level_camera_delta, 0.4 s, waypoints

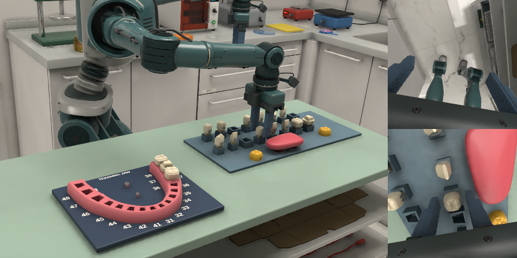R 209 512 1219, 0 100 0, 56 0 -83, 40. L 180 400 1740, 0 100 0, 7 0 -100, 110. Base. Camera 560, 2 39 92, 100 -5 0

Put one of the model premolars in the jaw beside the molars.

R500501500500500500460 L500500500 B500500500
